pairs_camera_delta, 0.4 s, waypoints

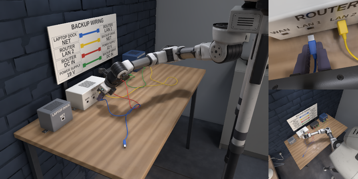R -189 46 1181, -51 64 58, 45 -38 81, 14. Base. Camera 597, -1 -90 -43

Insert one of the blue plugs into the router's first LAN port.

position x=-3 y=-2 z=+2 rotation rx=+0.0 ry=-0.1 rz=+0.3 grip=-14 | base forward=+0 left=+0 turn_left=+0.0
